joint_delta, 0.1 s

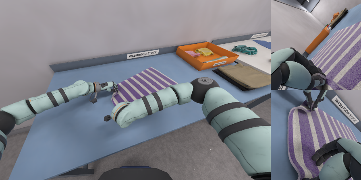R joints 94 24 -89 110 81 -114 154, 447 45 814, 2 0 -100, 99 -10 2, 37, tips 12 15 104, 17 66 105, 3 64 105. L joints 62 61 -62 91 135 -21 -54, 601 130 836, 27 -43 -86, -45 74 -50, 0, tips 14 -35 105, 19 -42 105, 3 -40 106. Torso joints 177. Base. Head 0 36. Camera 191 1 1292, 67 0 -74, 0 -100 0

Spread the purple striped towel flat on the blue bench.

R500497496504502496509492t500504500i500495500m500495500 L503504494510494509506500t505462475i495527483m501513491 B500500500 E500499
